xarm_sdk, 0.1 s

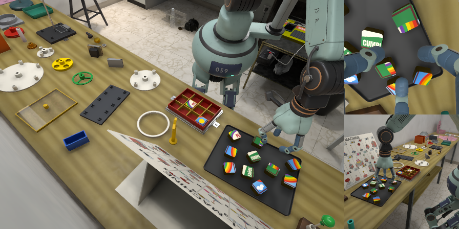R 487 102 91, 0 0 -100, -10 100 0, 45, tips 0 -31 146, 26 15 146, -26 15 146. Base. Camera 850 -203 609, -63 -3 -78, -10 99 4
arm.set_servo_cartesian([486.7, 102.0, 90.5, -180.0, -0.3, -174.4])
arm.set_gripper_position(270)
arm.move_thumb(0.0, -30.9, 146.1)
arm.move_index(26.5, 15.2, 146.4)
arm.move_middle(-26.1, 15.4, 146.2)
base.move(0.0, 0.0, 0.0)

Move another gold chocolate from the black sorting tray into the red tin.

arm.set_servo_cartesian([507.8, 148.6, 84.5, -180.0, -0.3, -179.9])
arm.set_gripper_position(271)
arm.move_thumb(0.0, -31.0, 146.1)
arm.move_index(26.5, 15.3, 146.3)
arm.move_middle(-26.3, 15.4, 146.2)
base.move(-0.1, -0.1, 0.0)
